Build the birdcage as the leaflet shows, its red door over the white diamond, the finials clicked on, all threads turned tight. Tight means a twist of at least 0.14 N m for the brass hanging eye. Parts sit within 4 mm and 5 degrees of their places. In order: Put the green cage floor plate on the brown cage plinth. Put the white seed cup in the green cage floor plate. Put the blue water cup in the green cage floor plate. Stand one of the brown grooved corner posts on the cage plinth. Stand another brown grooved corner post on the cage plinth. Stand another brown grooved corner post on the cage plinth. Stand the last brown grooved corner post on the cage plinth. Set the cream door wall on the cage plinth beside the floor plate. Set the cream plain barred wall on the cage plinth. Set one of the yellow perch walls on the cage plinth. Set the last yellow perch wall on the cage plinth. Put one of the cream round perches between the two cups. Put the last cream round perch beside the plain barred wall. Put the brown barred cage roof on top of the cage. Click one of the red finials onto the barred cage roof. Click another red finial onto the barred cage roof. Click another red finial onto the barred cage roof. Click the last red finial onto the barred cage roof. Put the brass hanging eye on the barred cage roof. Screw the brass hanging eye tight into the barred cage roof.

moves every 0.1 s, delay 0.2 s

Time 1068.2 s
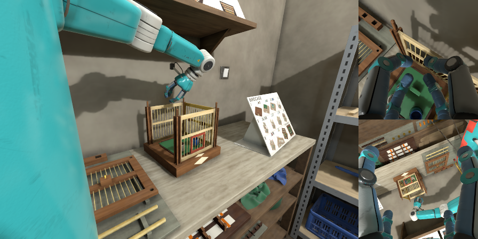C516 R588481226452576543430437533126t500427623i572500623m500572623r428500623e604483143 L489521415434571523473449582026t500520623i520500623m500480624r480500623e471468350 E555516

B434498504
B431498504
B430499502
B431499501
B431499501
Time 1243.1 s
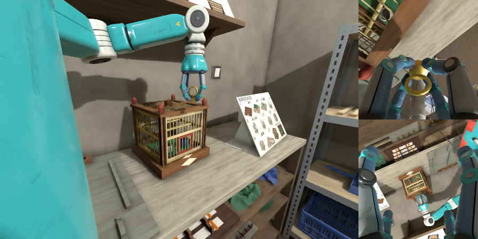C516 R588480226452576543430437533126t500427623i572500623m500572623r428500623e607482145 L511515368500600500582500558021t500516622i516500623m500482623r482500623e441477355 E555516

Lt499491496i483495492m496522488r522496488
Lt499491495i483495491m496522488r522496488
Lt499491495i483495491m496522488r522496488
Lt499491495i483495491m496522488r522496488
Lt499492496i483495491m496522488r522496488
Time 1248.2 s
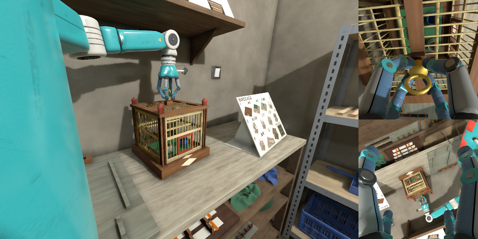C516 R588480226452576543430437533126t500427623i572500623m500572623r428500623e607482146 L488518404499600502596502473021t500517622i516500624m500482623r482500623e436474354 E555516

L499499500499550501500t499492496i484494492m495521488r522495488
L499499500499550501500t499492496i484494492m495522487r522495488
L499499500499550501500t499492496i484494492m495522487r522495488
L499499500499549501500t499492496i484494492m495522487r522495488
L499499500499549501500t499491496i484494492m495522488r522495488
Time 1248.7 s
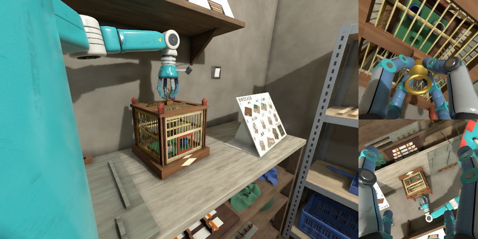C516 R588480226452576543430437533126t500427623i572500623m500572623r428500623e607482146 L488518404499600502527502404021t500517622i516500624m500482623r482500623e436474354 E555516

L499499500500549501500t499491496i484494492m495521488r522495488
L499499500500548501500t499491496i484494492m495521488r523495487
L499499500500533501500t499491496i484494492m495521488r523495487
L499499500500513500500t499491496i484494492m495521488r522495487
L499499500500503500500t499491496i484494492m495521488r522495488
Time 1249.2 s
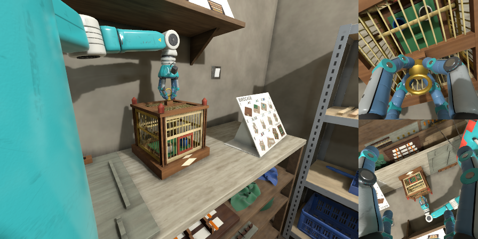C516 R588480226452576543430437533126t500427623i572500623m500572623r428500623e607482146 L488518404498600502450501413021t500517622i516500624m500483623r482500623e435474354 E555516

Lt499491496i484494492m495521488r522495488
Lt499493497i486495493m498518491r519496490
Lt500497499i494498498m498508497r508498497
Lt500501500i501500500m500499500r499500500
Lt500502500i502500500m500498500r498500500
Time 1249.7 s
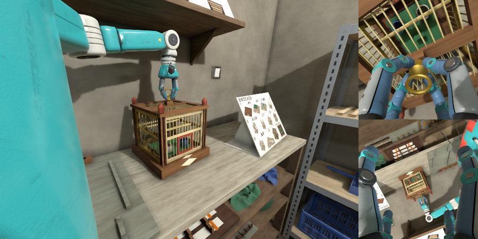C516 R588480226452576543430437533126t500427623i572500623m500572623r428500623e607482146 L488518404498600502445501416022t500518623i517500624m500482623r482500623e435474354 E555516

L500500500500498500500t500503500i503500500m500497500r497500500
L500500499500482500500t500503500i503500500m500497500r497500500
L499499499500462499500
L499498500501450499500
L499499500501447499500i503500500
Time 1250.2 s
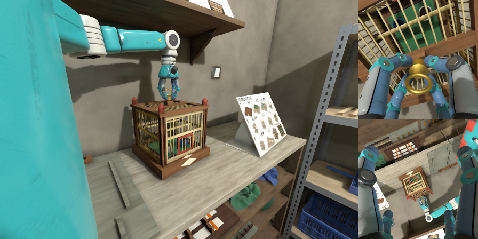C516 R588480226452576543430437533126t500427623i572500623m500572623r428500623e607482146 L488519404498600502471501404030t500522623i521500624m500478623r478500623e436474354 E555516

L500499499501447499500t500501500i503500499m500499500
L500499499501447499500i502500499
L499498499501447499500
L499498500501448499500
L499498500501448499500
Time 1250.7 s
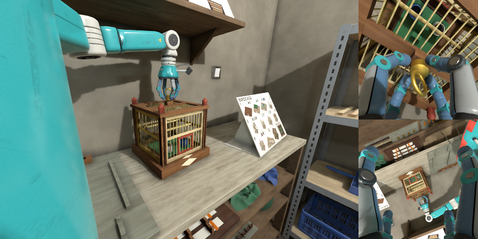C516 R588480226452576543430437533126t500427623i572500623m500572623r428500623e607482146 L488519404498600502565503424032t500523623i523500623m500477623r477500623e436474354 E555516

L500499499501447499500
L499499499501447499500
L499499500501447499500
L499499500501447499500
L500499499501447499500
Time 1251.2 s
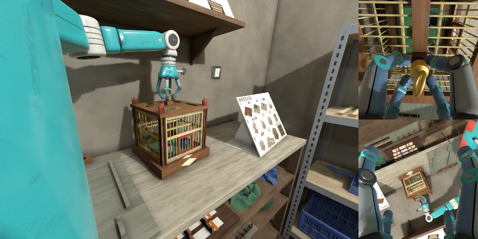C516 R588480226452576543430437533126t500427623i572500623m500572623r428500623e607482146 L488519404498600502599501513032t500523623i524500623m500477623r477500623e436474354 E555516

L500498499501447499500
L499498500501448499500
L499498500501447499500
L499499499501447499500
L500499499501447499500
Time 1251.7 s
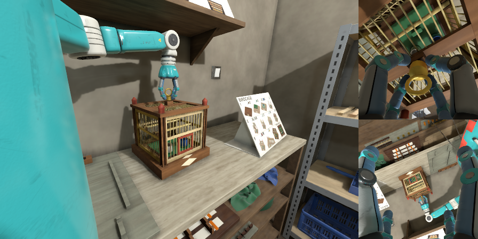C516 R588480226452576543430437533126t500427623i572500623m500572623r428500623e607482146 L488518404499600502543498590032t500523623i524500623m500477623r477500623e436474354 E555516

L500498499501447499500
L500498500500448499500
L499499500501448499500
L499499499501447499500
L499498499501447499500
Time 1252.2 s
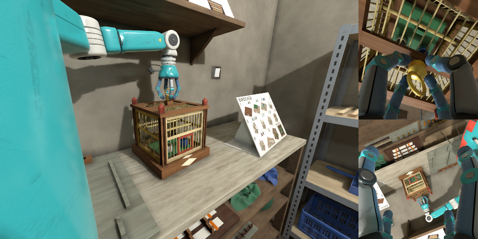C516 R588480226452576543430437533126t500427623i572500623m500572623r428500623e607482146 L488518404499600502457498590032t500523623i524500623m500477623r477500623e436475354 E555516

L499498500501447499500
L500499500501447499500
L500499499501447499500
L499498499500449499500
L499498500500465499500
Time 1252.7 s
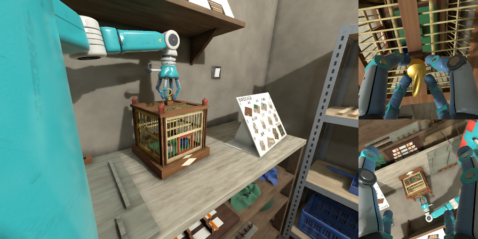C516 R588480226452576543430437533126t500427623i572500623m500572623r428500623e607482146 L488519404498600503401498512032t500523623i524500623m500477623r477500623e436475354 E555516

hold
hold
L499499499500500500500
hold
Lt500498500i498500500m500503500r503500500
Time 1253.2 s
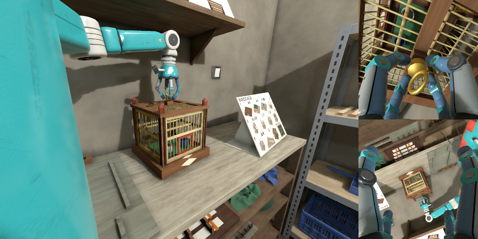C516 R588480226452576543430437533126t500427623i572500623m500572623r428500623e607482146 L488518404499600502404499471032t500523623i524500623m500477623r477500623e436475354 E555516

Lt500496500i495500500m500505500r506500500
Lt500496500m500505500
Lt500496500i495500500m500505500r506500499
Lt500496500i499500500m500505500r506500499
Lt500497498i494500497m500506497r506500497
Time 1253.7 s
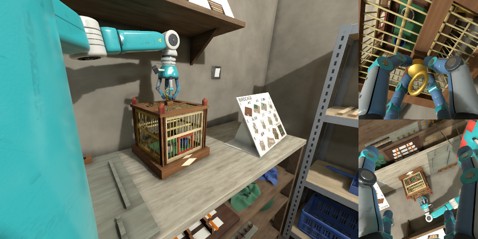C516 R588480226452576543430437533126t500427623i572500623m500572623r428500623e607482146 L488518404499600502404499471025t500519623i520500624m500481624r482500624e436475354 E555516

Lt500492496i486500493m500513493r513500493
Lt500491495i484500492m500515492r515500492
L499498500500501500500i485500493m500513493r513500493
L499498499500518500500r513500494
L499498499500539501500
